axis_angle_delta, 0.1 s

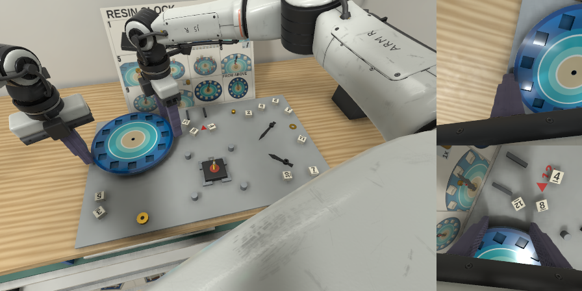R 575 -150 35, 0 -1 -100, -100 -1 0, 80. L 571 83 35, 0 1 -100, 2 -100 -1, 0. Base. Head -32 52. Camera 134 -40 479, 52 -33 -79, -53 -85 0

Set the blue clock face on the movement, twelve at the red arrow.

right position: 0.1 0.7 0.0; rotation: 0.98 -0.21 -0.01 0.5; gripper: 8.0
left position: -0.1 -0.6 0.0; rotation: -0.88 0.00 -0.48 0.5
base: 0.0 0.0 0.0
